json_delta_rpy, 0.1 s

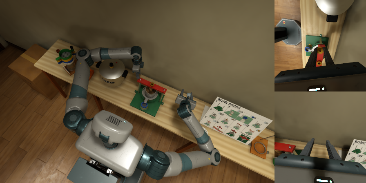R 643 -269 330, 84 4 -54, 5 -100 -1, 53. L 625 118 307, 2 -11 -99, 96 27 -1, 27. Base. Camera -35 -141 1411, 43 16 -89, 44 -90 5

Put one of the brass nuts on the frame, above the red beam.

{"right": {"position": {"x": 1.8, "y": -28.3, "z": 2.7}, "rotation": {"roll": 0.0, "pitch": 0.3, "yaw": -2.4}}, "left": {"position": {"x": 0.2, "y": -1.5, "z": -2.6}, "grip": 0.00}}
